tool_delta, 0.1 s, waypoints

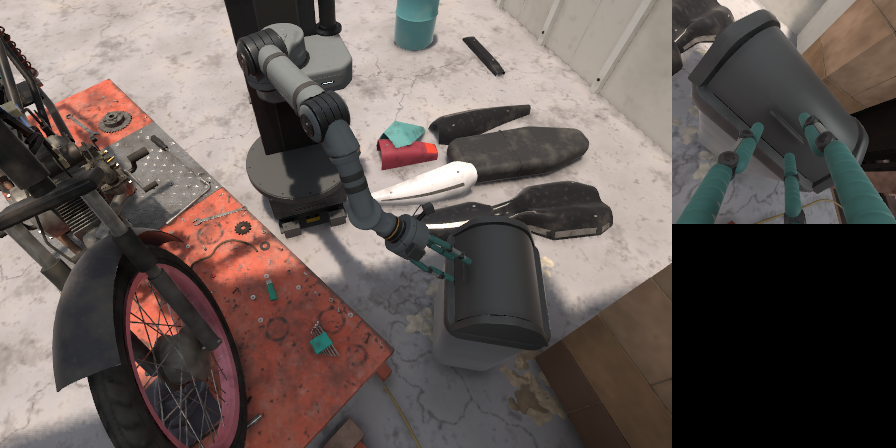R 277 880 471, 80 58 -16, 57 -81 -11, 59. Base. Camera 1143, -3 82 57, 100 4 0

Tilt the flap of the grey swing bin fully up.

R502500507500500499482 B500500500
